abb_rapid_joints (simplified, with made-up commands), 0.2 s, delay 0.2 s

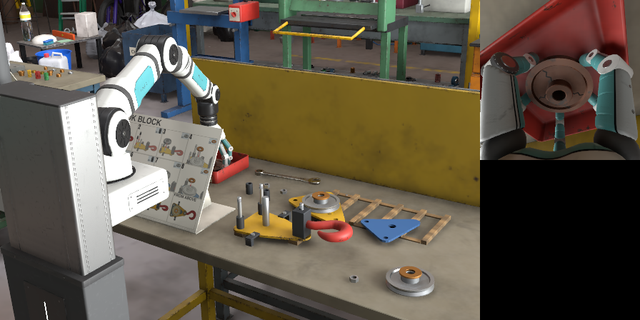R joints -18 65 61 0 54 9, 713 214 20, 0 0 -100, 99 15 -1, 106, tips 0 -64 146, 58 -19 147, 35 48 146, -35 48 146, -58 -20 147. Torso joints 697. Base. Camera -907 -1144 833, 74 57 -35, 59 -80 -4
MoveAbsJ [-18.1,64.8,61.2,-0.1,54.2,9.4], v10, fine, tool0;
g_MoveTo 105.6;
Set_thumb [0.0,-64.3,146.4];
Set_index [58.3,-19.5,147.0];
Set_middle [35.1,47.6,146.4];
Set_ring [-34.9,47.5,146.4];
Set_little [-57.6,-19.6,146.8];
Set_torso [697.0];
Set_base [0.0,0.0,0.0];

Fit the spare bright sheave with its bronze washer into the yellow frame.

MoveAbsJ [-18.1,64.7,61.3,-0.1,54.1,9.4], v10, fine, tool0;
g_MoveTo 119.4;
Set_thumb [0.0,-67.4,146.5];
Set_index [64.2,-21.4,146.9];
Set_middle [39.6,55.0,146.5];
Set_ring [-39.6,55.1,146.5];
Set_little [-63.8,-20.6,146.4];
Set_base [0.0,-0.1,0.0];
